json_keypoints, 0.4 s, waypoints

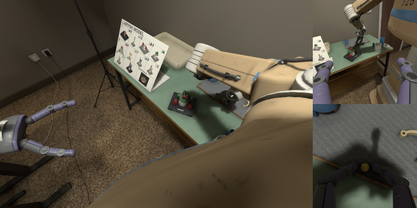R 231 -619 26, 23 -40 -88, -87 -49 -1, 30, tips 0 -24 146, 0 23 146. L 315 90 341, -24 -93 -28, -96 26 -4, 126, tips 0 75 146, 0 -74 147. Base. Camera 75 -37 667, 46 -28 -84, -53 -85 0
{"right": {"points": [203.3, -570.3, 131.7, 253.0, -606.7, 25.8, 209.9, -631.1, 25.5], "thumb": [0.0, -23.5, 145.8], "index": [0.0, 22.6, 146.4]}, "left": {"points": [343.8, 201.7, 374.6, 244.6, 109.1, 338.3, 385.5, 71.0, 344.4], "thumb": [0.0, 74.6, 146.0], "index": [0.0, -74.1, 146.5]}, "base": [0.0, 0.0, 0.000]}

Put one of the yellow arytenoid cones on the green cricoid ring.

{"right": {"points": [202.1, -570.5, 132.3, 247.8, -609.2, 26.4, 212.7, -629.1, 26.2], "thumb": [0.0, -19.5, 145.8], "index": [0.0, 17.6, 146.4]}, "left": {"points": [343.7, 201.5, 374.5, 244.5, 108.9, 338.2, 385.4, 70.8, 344.5]}, "base": [0.2, 0.0, 0.000]}
